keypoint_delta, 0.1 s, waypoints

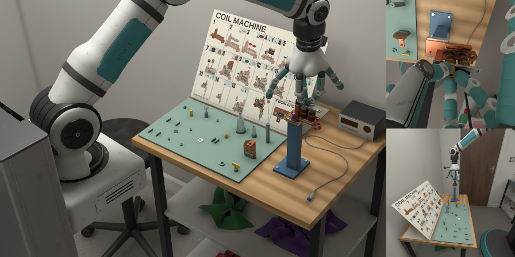R 232 914 1357, -1 100 0, 8 0 -100, 6, tips 0 -10 147, 100 -32 140, 7 10 146, -7 10 146, -89 -29 145. Base. Camera 1162, -4 59 81, 100 6 0

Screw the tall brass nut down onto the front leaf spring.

R500500500515500491489500509t500511494i500500500m490492493r508490493l499500500 B500500500
